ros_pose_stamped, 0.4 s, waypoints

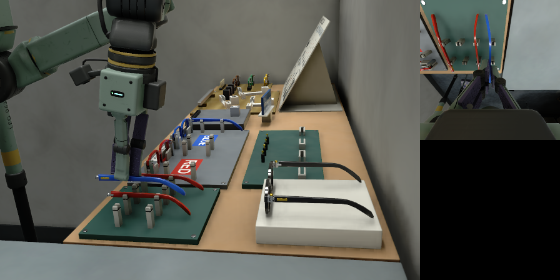R 643 -284 902, -20 0 -98, 0 -100 0, 3. Camera 903 -825 1119, -22 93 -30, 98 21 -7
pose: {position: {x: 0.6426, y: -0.2843, z: 0.9017}, orientation: {x: 0.995, y: -0.001, z: -0.103, w: 0.000}}
gripper: {position: 0.0031}

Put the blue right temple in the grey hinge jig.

pose: {position: {x: 0.6560, y: -0.1389, z: 0.9050}, orientation: {x: 0.995, y: -0.001, z: -0.104, w: -0.001}}
gripper: {position: 0.0000}
